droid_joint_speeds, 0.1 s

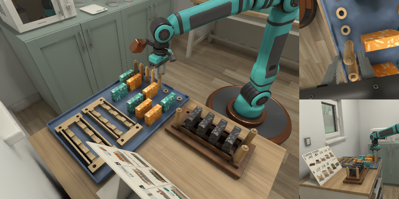R joints 33 6 99 0 75 54, 606 -354 901, 0 0 -100, 100 5 -1, 35. Camera 1153 128 1436, -50 -51 -70, -71 71 -1

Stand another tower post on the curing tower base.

[0.01, 0.01, 0.03, 0.00, -0.05, -0.01, 0.68]
